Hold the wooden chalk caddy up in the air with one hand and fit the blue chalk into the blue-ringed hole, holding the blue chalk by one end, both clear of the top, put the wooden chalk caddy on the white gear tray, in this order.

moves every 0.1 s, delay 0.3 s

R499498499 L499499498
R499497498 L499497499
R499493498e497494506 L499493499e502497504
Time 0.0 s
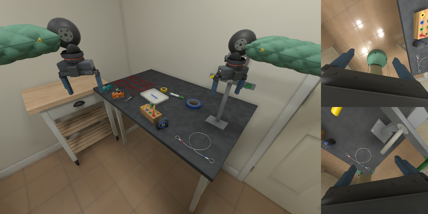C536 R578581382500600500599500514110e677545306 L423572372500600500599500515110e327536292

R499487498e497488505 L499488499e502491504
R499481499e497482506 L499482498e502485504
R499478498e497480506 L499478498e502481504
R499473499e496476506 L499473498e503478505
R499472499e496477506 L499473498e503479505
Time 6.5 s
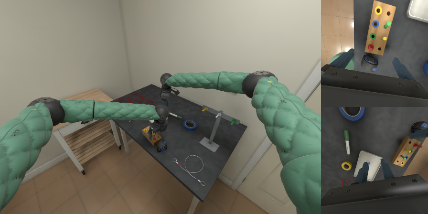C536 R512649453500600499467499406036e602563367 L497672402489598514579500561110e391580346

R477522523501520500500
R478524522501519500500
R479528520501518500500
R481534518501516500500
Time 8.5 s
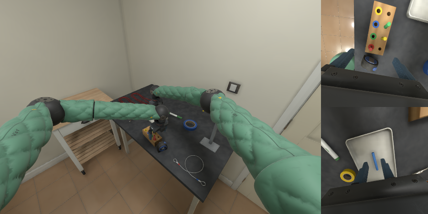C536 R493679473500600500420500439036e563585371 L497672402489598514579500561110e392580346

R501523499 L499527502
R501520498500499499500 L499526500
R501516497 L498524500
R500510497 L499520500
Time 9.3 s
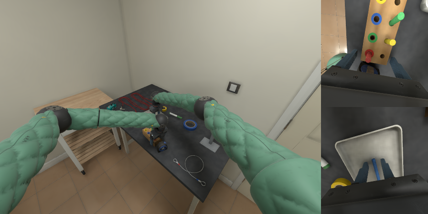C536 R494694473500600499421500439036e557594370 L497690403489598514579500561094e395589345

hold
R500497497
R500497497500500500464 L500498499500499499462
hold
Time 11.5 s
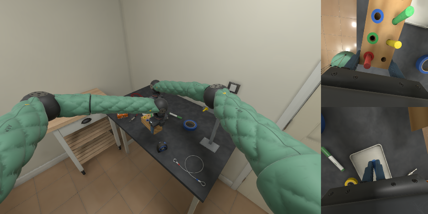C536 R495666461501597477414489450008e567578372 L496659403490599513579500561070e390572346

R499457468482509497500 L492493490500519501500
R500457469482509498500 L492493490501519501500
R500458470482509498500 L492493490501519500500
R500457469482509498500e491498502 L492492489501520500500
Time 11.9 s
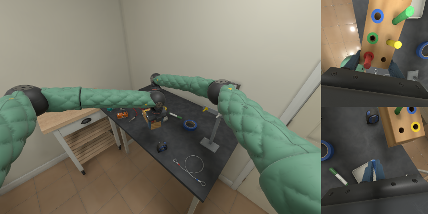C536 R495649449499589455408481465008e571573373 L494649400494599515592500540070e384566343

R499459469482509498500e491491502 L492492490501519500500
R500460470482509498500e495492501 L492493490501519500500
R499462470482509498500e496498501 L492493489501519500500
R498464470482509498500 L492494489501519500500
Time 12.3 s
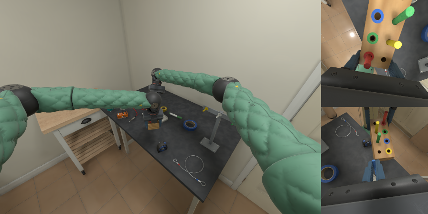C536 R494632437495576435404478482008e576570372 L491647396498599516599500513070e377564340

R499464472482509498500 L493491490501519500500
R499467471482509498500e503505500 L492495489501519500500
R499466471482509498500 L492493489501519500500
R499465472482509498500 L492493489501519500500
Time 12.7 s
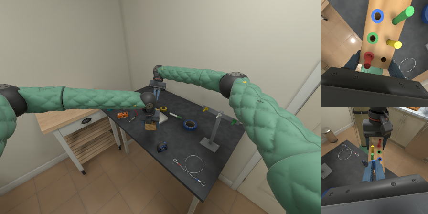C536 R494618427488561421403478497008e583565372 L488645393502599517599499489070e372562337

R499466473482509498500 L493492489501519500500
R498466472482510498500 L493492489501519500500
R498466473483510498500 L492493490501519500500
R499468474483509498500 L492493489500519499500
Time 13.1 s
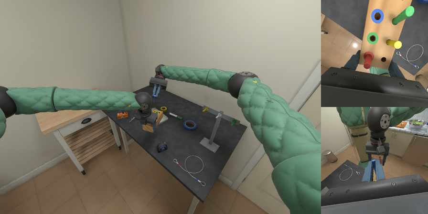C536 R494603414478538410403483516008e592564370 L484643389507599515591500459070e366561333

R498473474482509498500 L493493489500518499500
R498484475482509498500 L492493490501517499500
R498508482487507499500e504513499 L494495492501515500500e495500496
R499531489493504500500e496531500 L495495493501512500500e498500497
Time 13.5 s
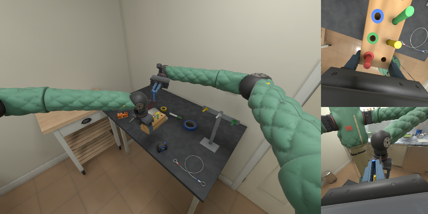C536 R493590404467517407406491532008e603565367 L481641385511599513576500435070e361560330

R499538495497502500500 Le498501499
R500533498
R499518499
L500498498501500499500
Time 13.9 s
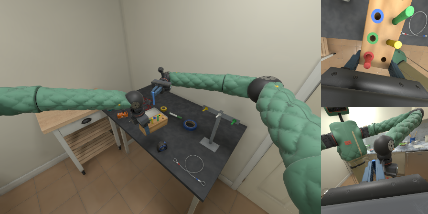C536 R492591397459501409409499541008e610569365 L479639382513599510560500420070e357558328

hold
R500498497
hold
hold
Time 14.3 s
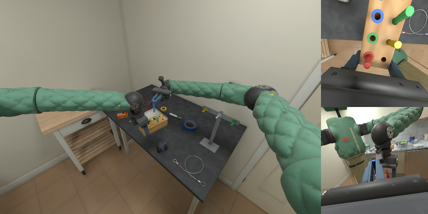C536 R492602396458499409409500542008e610576363 L478640382514599510559500419070e357559327

R499498499
R499498498
hold
hold
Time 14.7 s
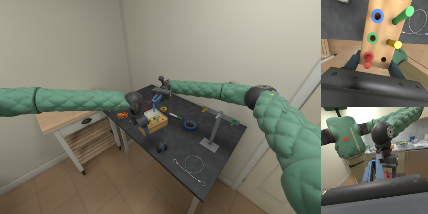C536 R492602396458500409409500542008e610576364 L478640382514599510559500419070e357559327

R500496498499500501500 L500488498
R501494498498500501500 L500479498
R501493498497500502500 L500475499
R501493498 L500476499
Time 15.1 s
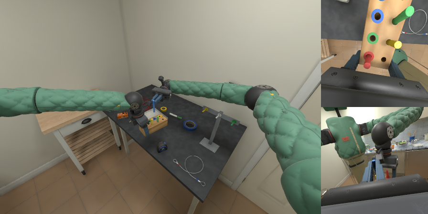C536 R492601396458500409409500542008e610576363 L478640382514599510559500419070e357559327

R500496498499500501500 L500479498
L500482498
L500486499
L500489499
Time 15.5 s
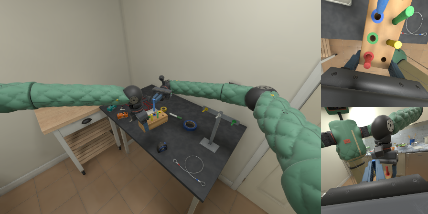C536 R493599396458496409409499542008e611577363 L478631382514599510559500419070e356555327

hold
L500496498
L500497498
hold
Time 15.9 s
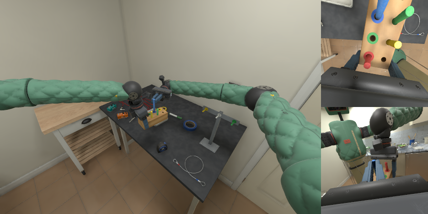C536 R493599396458496409409499542008e611577363 L478627382514599510559500419070e356553326

hold
hold
hold
R500498498
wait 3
R499500499
R499502500
R500503500
R500502499
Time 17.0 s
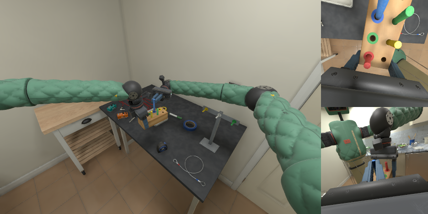C536 R493599396458496409409499542008e611577363 L478627382514599510559500419070e356553326

R500501498
R500501498
R500501498
R499501499
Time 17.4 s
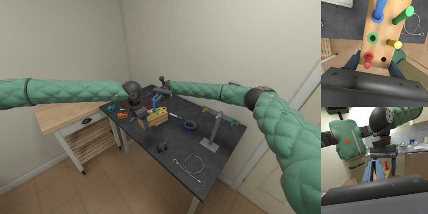C536 R493601396458496409409499542008e611578363 L478627382514599510559500419070e356553326

R499501499
R499501499
R500500498
R500499498
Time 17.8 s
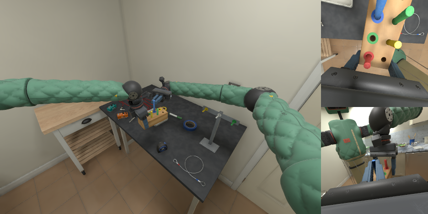C536 R493602396458496409409499542008e610578363 L478627382514599510559500419070e356553326

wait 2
R500501499
R500505499501500499500
R499508499
R499509499
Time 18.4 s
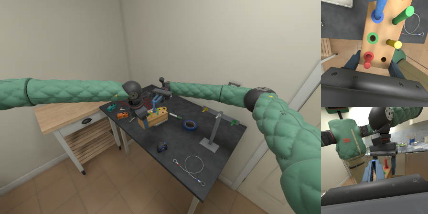C536 R493602396458496409409499542008e610579363 L478627382514599510559500419070e356553326

R500510498
R500511498
R500509498
R499507498
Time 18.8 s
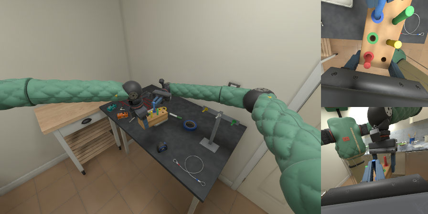C536 R493606397458497409409499542008e610580363 L478627382514599510559500419070e356553326

R499504498
R500502498
R500500499
R500499499500500500512
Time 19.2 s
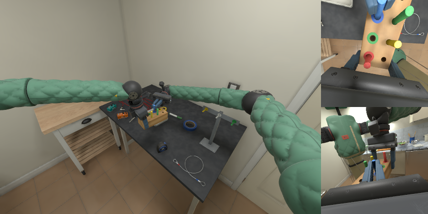C536 R493610396458497409409499542008e609582363 L478627382514599510559500419070e356553326

hold
L500497499
hold
hold
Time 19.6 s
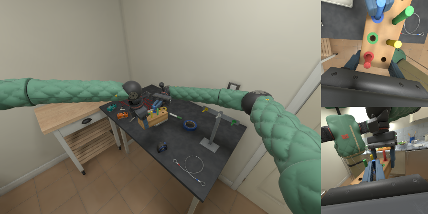C536 R493611397458497409409499542008e609583363 L478627382514599510559500419070e356553326

R499499498
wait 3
R500486498
R501474497
R504464491
R508462483e509485499
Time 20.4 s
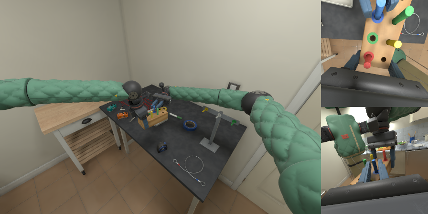C536 R493611397458497409409499542020e609583363 L478627382514599510559500419070e356553326

R513463472 Le503503502
R518468463
R521471458
R522472457 L501498500
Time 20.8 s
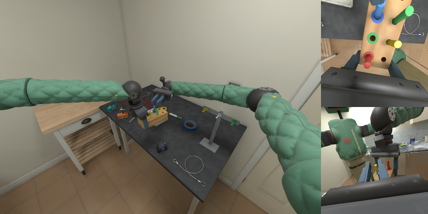C536 R494599393458497409409499542020e614576362 L478626381514599510559500419070e356552326

R521472457 L502500509501495499500
R521472457e527488484 L504502519501489499500
R520474459 L506503528500485499500
R520473458 L508504532500482499500
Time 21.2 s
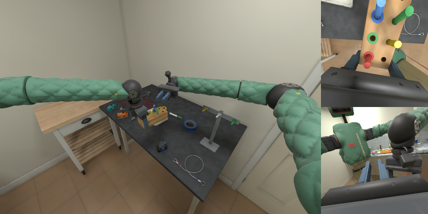C536 R502586378458497409409499542020e629570355 L478625382514599510559500419070e356551326

R520473458 L509505534501481499500
R520473459 L509505535501480499500
R517476464 L508504535501480499500e527507518
R513480469 L508504536502480499500e530506519
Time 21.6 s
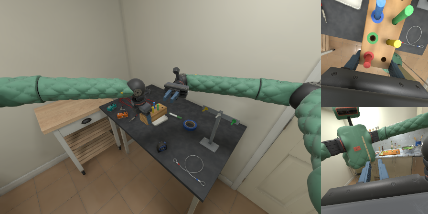C536 R510576361458497409409499542020e642565346 L481628393512599512573500432070e362553331

R507488481 L508503536502480499500e530506518
R501495493 L507504534502481499500
L508504535501480499500
L508504535501480499500
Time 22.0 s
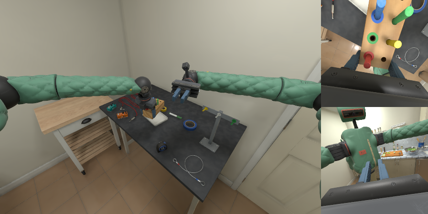C536 R517566347458497409409499542020e652562338 L484631408508599515590500456070e371554338

L509504535501480499500
L508504534502481499500
L508503534502481500500
R499498497 L508503534502480500500
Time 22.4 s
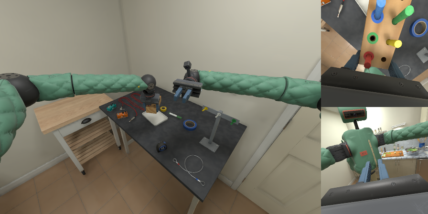C536 R518565345458497409409499542020e653561337 L488634422504599516599499483070e382556343

L509503535502480500500
L508504534502481499500
L508504534501481500500
L508505534501480500500
